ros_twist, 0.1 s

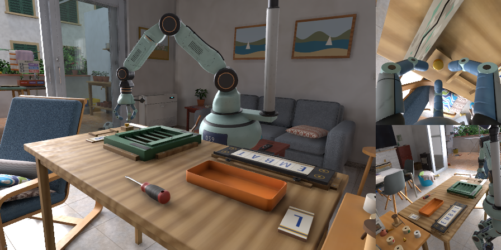R 250 -447 55, 0 0 -100, 100 9 0, 43, tips 0 -30 133, 26 15 133, -25 15 133. Base. Camera 1058 636 319, -76 -61 -21, -63 78 3

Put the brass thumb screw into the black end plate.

twist: {linear: {x: 0.005, y: -0.004, z: -0.090}, angular: {x: 0.00, y: 0.00, z: 0.00}}
gripper: {position: 0.035}
thumb: {thumb_x: 0.000, thumb_y: 0.010, thumb_z: 0.010}
index: {index_x: -0.018, index_y: -0.005, index_z: 0.010}
middle: {middle_x: 0.015, middle_y: -0.002, middle_z: 0.010}
cmd_vel: {linear: {x: 0.000, y: 0.000}, angular: {z: 0.00}}
